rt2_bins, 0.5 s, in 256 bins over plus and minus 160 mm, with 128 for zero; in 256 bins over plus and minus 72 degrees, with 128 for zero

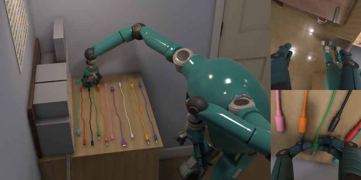R 446 -660 0, -1 -17 -99, 100 5 -1, 12, tips 0 -15 129, 12 14 128, -12 13 131. L 365 312 261, 0 0 -100, 0 -100 0, 126, tips 0 75 145, 12 -74 147, -12 -74 147. Base. Camera 980 1170 1305, -33 -74 -58, -91 42 -1

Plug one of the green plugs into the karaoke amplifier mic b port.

0 128 128 128 128 128 128 255 128 141 118 128 119 122 128 117 120 128 128 128 128 128 128 0 128 128 128 128 128 128 128 128 128 128 128 128
